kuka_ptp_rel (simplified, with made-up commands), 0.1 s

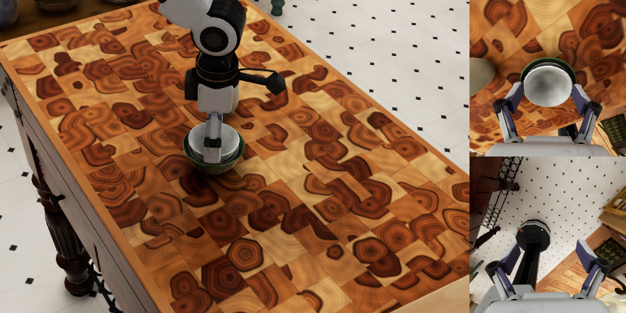R joints 154 0 89 0 -65 0, 564 -247 268, 0 0 -100, 0 -100 0, 96. L joints 129 29 76 -23 -52 8, 605 483 61, 0 0 -100, 29 -96 0, 85. Torso joints 668. Camera 817 -175 717, -18 68 -71, 95 31 6

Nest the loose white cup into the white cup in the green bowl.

R: PTP_REL {A1 -0.12, A2 -0.06, A3 -0.16, A4 0.04, A5 -0.07, A6 0.01}
L: PTP_REL {A1 -0.42, A2 -0.06, A3 -0.23, A4 0.21, A5 0.17, A6 -0.15}
L: GRIP(76.9)
